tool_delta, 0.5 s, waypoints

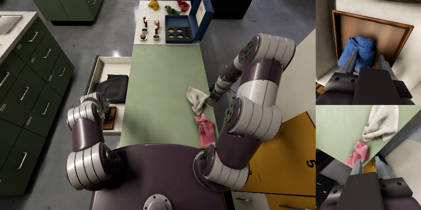R 315 695 424, 0 100 0, 64 0 77, 41. L -408 989 460, -28 96 0, 96 28 0, 64. Base. Head 0 60. Camera 1024, 0 87 50, 100 0 0

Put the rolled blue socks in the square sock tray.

R500500500500500500500 L502494433490501500500 B500500500
